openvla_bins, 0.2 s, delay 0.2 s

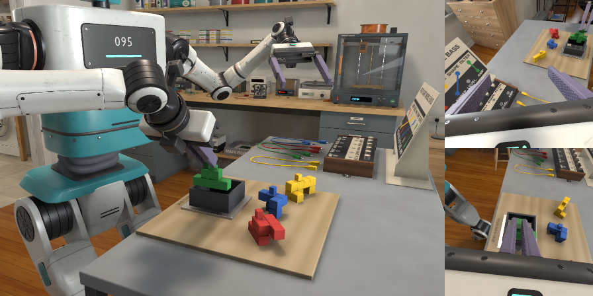R -31 24 724, 31 43 85, 91 12 -40, 11. L 244 -197 1027, 15 75 -64, -99 9 -13, 128. Base. Camera 336, 1 -96 -27

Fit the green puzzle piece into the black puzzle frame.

128 132 129 128 128 128 1 128 128 128 128 128 128 255 128 128 128
